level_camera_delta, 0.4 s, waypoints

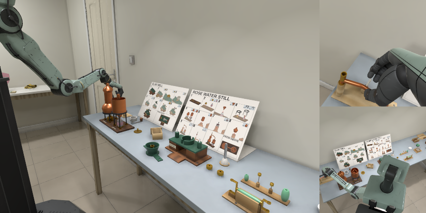R -373 341 1529, -8 97 24, 80 -8 60, 28, tips 19 33 148, 31 80 150, 8 80 150, -13 48 80. Base. Camera 486, 0 27 96, 100 1 0

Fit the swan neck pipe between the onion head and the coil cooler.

R501531499500499500501t500500500i500500500m500500500r500500500 B500500500
